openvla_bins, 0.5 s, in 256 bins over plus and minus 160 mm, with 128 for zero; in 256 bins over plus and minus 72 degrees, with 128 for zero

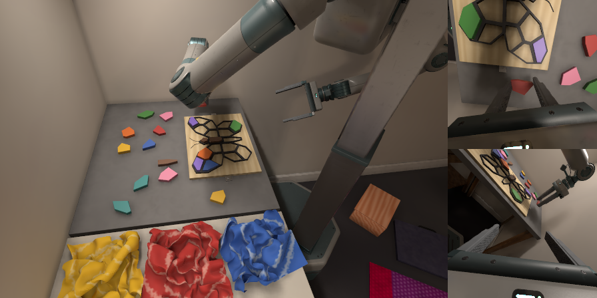R 269 -199 1141, -93 24 27, -23 -97 5, 128. L -113 -213 1145, -5 72 70, -91 25 -33, 59. Base. Camera 691, 5 -72 -69

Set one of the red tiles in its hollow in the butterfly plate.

128 128 128 128 128 128 255 162 204 52 131 86 86 105 128 128 128
